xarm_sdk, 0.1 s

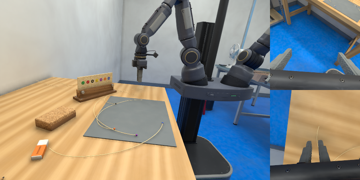R 100 -503 859, -2 3 -100, 99 14 -2, 15. L 408 77 937, 32 -73 -60, -88 -46 10, 110. Camera 963 -636 1077, -94 12 -31, 11 99 7
right.set_servo_cartesian([100.0, -503.0, 859.5, -179.1, -2.0, 98.0])
right.set_gripper_position(116)
left.set_servo_cartesian([407.6, 76.9, 937.4, 170.9, -52.3, -55.2])
left.set_gripper_position(850)

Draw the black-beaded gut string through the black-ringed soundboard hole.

right.set_servo_cartesian([104.5, -493.3, 839.0, -179.9, -0.9, 95.7])
left.set_servo_cartesian([407.6, 77.2, 937.4, 170.9, -52.4, -55.3])
